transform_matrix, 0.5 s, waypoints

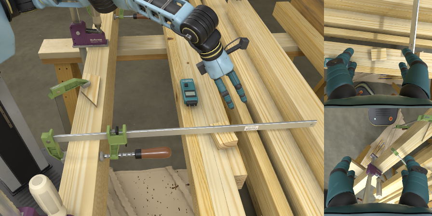R 399 -80 1197, 0 0 -100, 0 100 0, 112, tips 19 -66 131, 19 66 131, -19 66 131, -19 -66 131. L 701 443 1025, 33 35 -88, 78 -63 4, 105, tips 19 61 131, 19 -60 131, -19 -60 131, -19 60 131. Camera 924 -114 1515, -45 54 -71, 76 65 1
right matrix: -1.000 0.000 0.003 0.399 0.000 1.000 0.002 -0.080 -0.003 0.002 -1.000 1.197; gripper: 0.112; thumb: 0.019 -0.066 0.131; index: 0.019 0.066 0.131; middle: -0.019 0.066 0.131; ring: -0.019 -0.066 0.131
left matrix: 0.538 0.776 0.329 0.701 0.696 -0.630 0.345 0.443 0.475 0.043 -0.879 1.025; gripper: 0.105; thumb: 0.019 0.061 0.131; index: 0.019 -0.060 0.131; middle: -0.019 -0.060 0.131; ring: -0.019 0.060 0.131

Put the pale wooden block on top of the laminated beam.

right matrix: -1.000 0.000 0.000 0.399 0.000 1.000 -0.001 -0.080 0.000 -0.001 -1.000 1.197
left matrix: 0.504 0.790 0.349 0.705 0.705 -0.610 0.361 0.451 0.498 0.064 -0.865 1.022; gripper: 0.106; index: 0.019 -0.061 0.131; middle: -0.019 -0.061 0.131; ring: -0.019 0.061 0.131
